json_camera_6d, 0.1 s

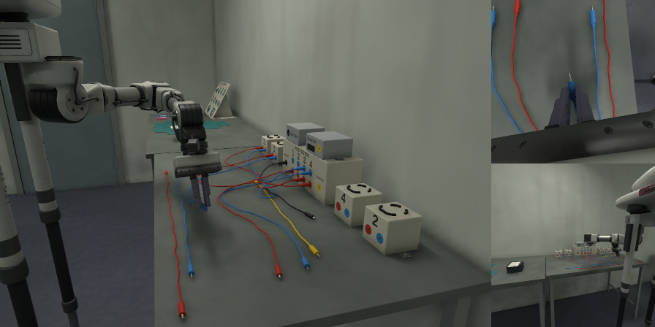R -106 98 832, 17 98 -11, -93 12 -34, 10. Base. Camera 1239, -1 -96 -29
{"arm": {"position": [-0.106, 0.098, 0.832], "rotation": [0.321, -0.164, -0.933, -0.932, 0.120, -0.341], "gripper": 0.010}, "base": [0.000, 0.000, 0.000]}

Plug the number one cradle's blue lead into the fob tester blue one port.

{"arm": {"position": [-0.087, 0.070, 0.862], "rotation": [0.438, -0.185, -0.880, -0.871, 0.155, -0.466], "gripper": 0.000}, "base": [0.000, 0.000, 0.000]}
